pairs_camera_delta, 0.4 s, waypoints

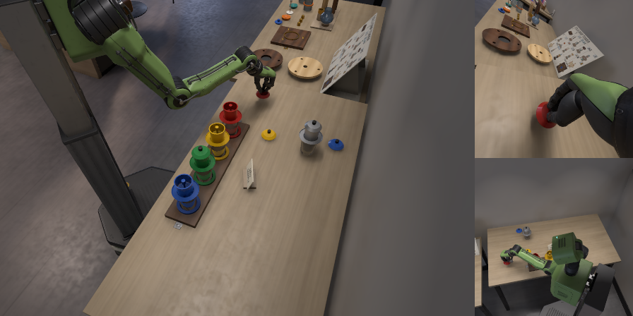R 109 -293 1316, 1 63 77, 83 -44 35, 7, tips 15 34 124, 23 55 125, 7 57 125, -10 41 59. Base. Camera 900, 0 -64 -77

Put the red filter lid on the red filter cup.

position x=-2 y=+3 z=-1 rotation rx=-0.5 ry=-0.2 rz=+0.5 grip=-7 thumb thumb_x=+1 thumb_y=+5 thumb_z=-2 index index_x=+0 index_y=-1 index_z=+0 middle middle_x=+0 middle_y=-3 middle_z=-1 ring ring_x=+0 ring_y=+1 ring_z=-1 | base forward=+0 left=+0 turn_left=+0.0
